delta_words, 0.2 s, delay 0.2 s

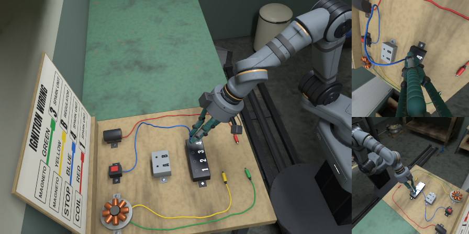R 21 800 563, -50 86 -7, 31 25 92, 14. Base. Camera 870, -4 78 63, 100 5 0

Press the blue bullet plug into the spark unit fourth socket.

R down 8 tipaway 0 close 6 B500500500
